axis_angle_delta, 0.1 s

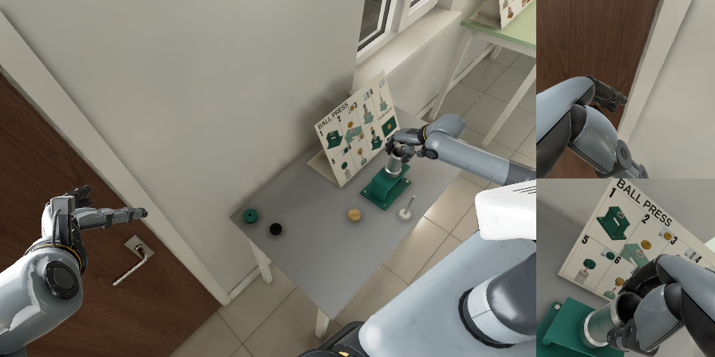R 482 -450 218, -1 1 -100, 100 4 -1, 40, tips 17 18 124, 26 75 125, 6 75 124, -13 41 58. L 494 344 682, 41 -62 -66, -81 -59 5, 96, tips 17 13 122, 29 -106 123, 6 -107 125, -18 -107 121. Camera 109 230 1102, 52 -24 -82, -55 -83 -10

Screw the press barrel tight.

right position: 0.1 0.0 0.0; rotation: -0.03 -0.01 -1.00 25.7; gripper: 2.5; thumb: 0.3 3.2 -0.9; index: -0.1 -1.8 -0.4; middle: 0.0 -1.7 -0.5; ring: 0.0 0.0 -0.1
left position: -0.1 0.0 0.0; thumb: 0.0 0.0 0.0; index: 0.0 0.0 0.0; middle: 0.0 0.0 0.0
